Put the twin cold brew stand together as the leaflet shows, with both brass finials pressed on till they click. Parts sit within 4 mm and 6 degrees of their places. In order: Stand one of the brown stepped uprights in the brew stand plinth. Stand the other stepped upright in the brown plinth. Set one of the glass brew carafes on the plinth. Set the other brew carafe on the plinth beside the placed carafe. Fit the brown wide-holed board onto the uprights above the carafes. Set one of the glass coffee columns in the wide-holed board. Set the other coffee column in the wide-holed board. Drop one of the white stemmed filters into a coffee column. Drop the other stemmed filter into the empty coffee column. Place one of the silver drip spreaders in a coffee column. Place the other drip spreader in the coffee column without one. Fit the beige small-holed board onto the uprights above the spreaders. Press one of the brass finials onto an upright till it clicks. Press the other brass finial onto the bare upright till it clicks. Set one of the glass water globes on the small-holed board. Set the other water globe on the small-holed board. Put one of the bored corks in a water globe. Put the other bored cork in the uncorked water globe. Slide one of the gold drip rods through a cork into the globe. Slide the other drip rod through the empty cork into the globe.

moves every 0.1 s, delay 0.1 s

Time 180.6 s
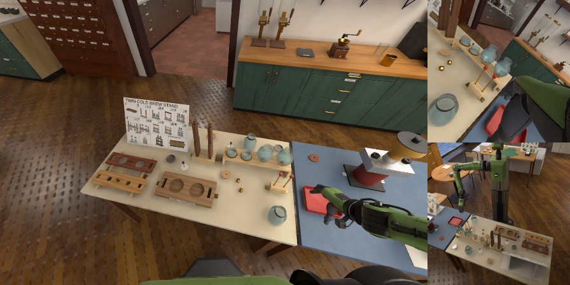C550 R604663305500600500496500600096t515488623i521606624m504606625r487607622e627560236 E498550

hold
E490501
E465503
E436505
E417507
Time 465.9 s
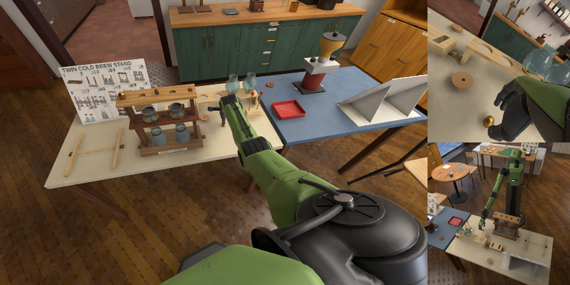C552 R513659413500600500503500600039t515520625i524574625m507573625r490540566e531602317 E475552

R500518500500498500500
R500521500
R500516500500499500500
R500509500
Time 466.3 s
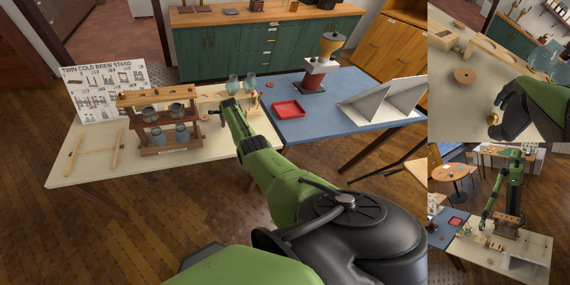C552 R513665413500600500501500600039t515520625i524574625m507573625r490540566e530600319 E475552

hold
hold
hold
Rt500506500i500496500m500495500
hold
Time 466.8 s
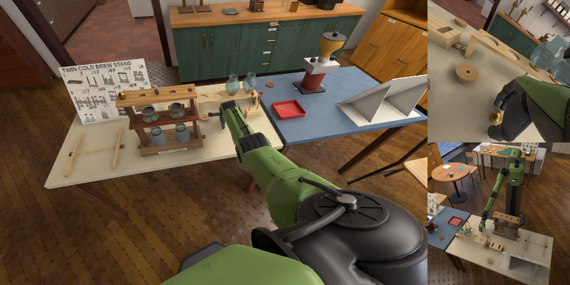C552 R513667413500600500501500600038t515520625i524574625m507573625r490540566e530600319 E475552

Ri500496500m500495500
Rt500505500i500496500m500495500
Rt500504500i500496500m500495500
Rt500505500i500496500m500495500
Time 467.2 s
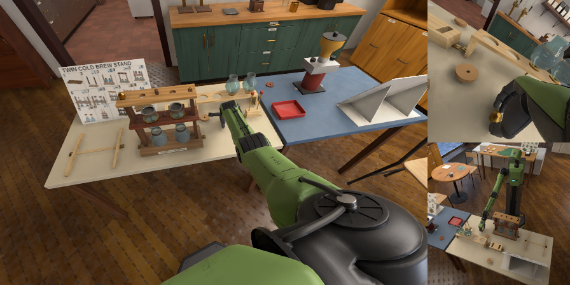C552 R513667413500600500501500600025t515527625i524568625m507566625r490540566e530600319 E475552

Rt500504500i500496500m500495500
Rt500505500i500496500m500495500
Rt500500499i500496501m500499500
Rt500500499i500496500
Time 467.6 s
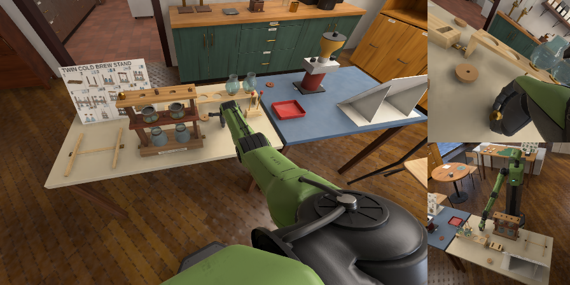C552 R513667413500600500501500600017t515530625i524563625m507562626r490540566e530600319 E475552

Ri499495500
Rt500502499i499498499m500498499
Rt501509498i499496499m500495498r500500499
Rt501517496i499494498m499492497r500500497
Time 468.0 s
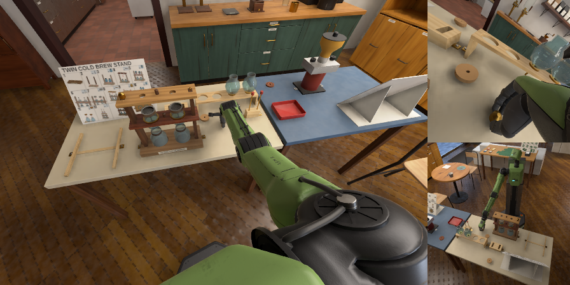C552 R513667413500600500501500600017t515529624i524561626m507562626r490540566e530600319 E475552

Rt502520494i499491497m499491496
Rt501516495i499492497m499492497r500500497
Rt501512497i499493498m500493498r500500497
hold
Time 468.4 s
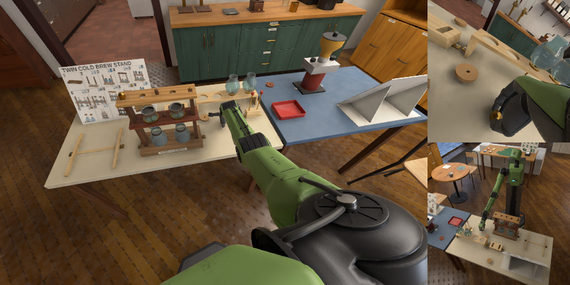C552 R513667413500600500501500600014t515532624i524560625m506561625r490540562e530600319 E475552

Ri498494498r500500497
Rm500494497r500501497
hold
R500496500t500513496r500501498
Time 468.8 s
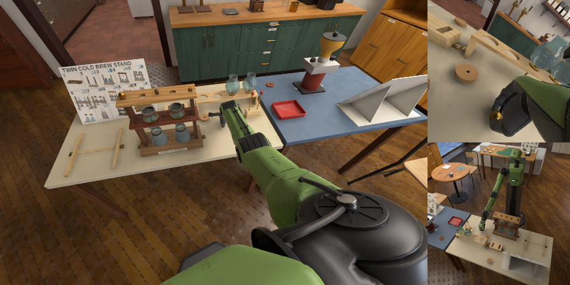C552 R513667413500600500501500600015t515531624i524560625m506561625r490541559e530600319 E475552

R500489501
R500479503500501500500r500501498
R498467507
R496455509500501500500
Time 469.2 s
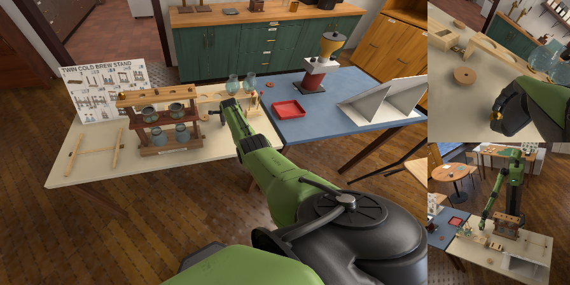C552 R513661413500600500502500600015t515531624i524560625m506561625r490542557e531600319 E475552

R495445509500501500500r500501499
R494441506
R493438503t501513496m500493497
R491438499t501515495i499492498m500492497
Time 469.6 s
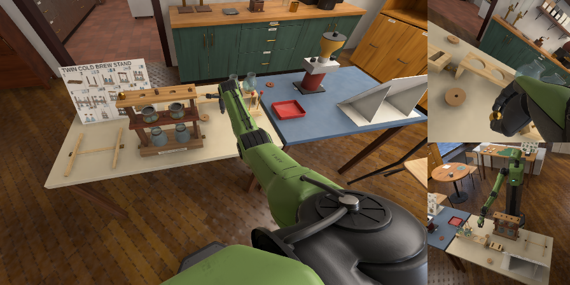C552 R511638417500600500503500600015t515531624i524560625m506561625r490543556e530596322 E475552

R489438495499499500500t501517494i499492497m499491496
R486440490499498500500t501518494i499491497
R484442486499496500500
R480444483499495500500
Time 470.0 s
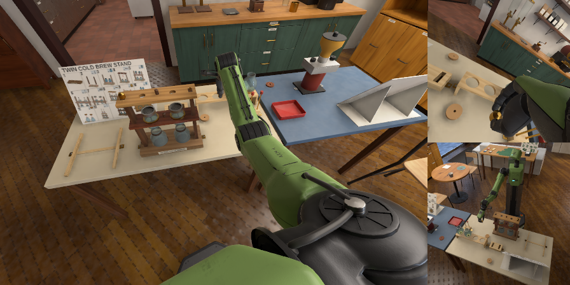C552 R506612414500600500501500600014t515532624i524560625m506561625r490543556e527590325 E475552

R475447480499493501500
R469451477499491500500
R463455474500488500500
R460462472500486500500
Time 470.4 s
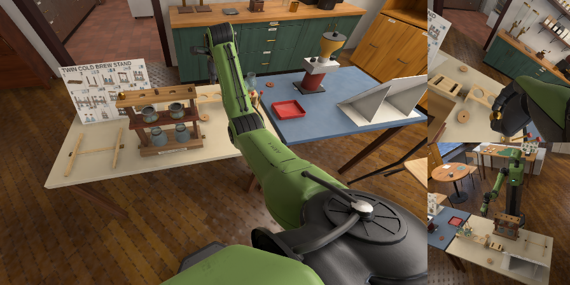C552 R493588403499600499487501599014t515532624i524560625m506561625r490543556e519585326 E475552

R458468469500485500500
R462480471500486500500
R471499476500489500500
R481513484500493500500
